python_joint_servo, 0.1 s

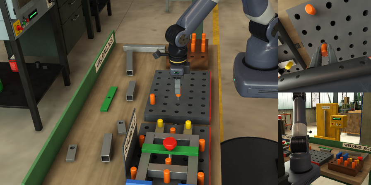R joints -38 38 92 0 51 38, 404 271 106, 0 -1 -100, 0 -100 1, 18. Torso joints 526. Base. Camera 315 1428 842, 17 -82 -54, -98 -17 -6
arm.servo_j([-0.666, 0.657, 1.606, -0.003, 0.884, 0.670])
arm.gripper.move(0.018)
torso.move(0.526)
base.move(0.000, 0.000, 0.000)

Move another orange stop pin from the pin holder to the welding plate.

arm.servo_j([-0.675, 0.687, 1.600, -0.003, 0.852, 0.679])
arm.gripper.move(0.009)
